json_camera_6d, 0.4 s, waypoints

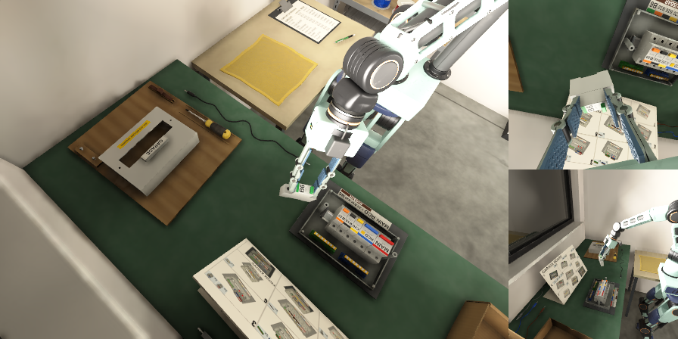R 120 35 568, -23 71 67, 97 21 11, 43. Base. Camera 755, 6 -42 -91
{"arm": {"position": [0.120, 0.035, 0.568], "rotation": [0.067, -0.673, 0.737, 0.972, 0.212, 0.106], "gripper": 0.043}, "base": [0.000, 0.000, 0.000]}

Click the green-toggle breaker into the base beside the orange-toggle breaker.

{"arm": {"position": [0.168, 0.044, 0.578], "rotation": [-0.311, -0.667, 0.677, 0.950, -0.221, 0.219], "gripper": 0.034}, "base": [0.000, 0.000, 0.000]}
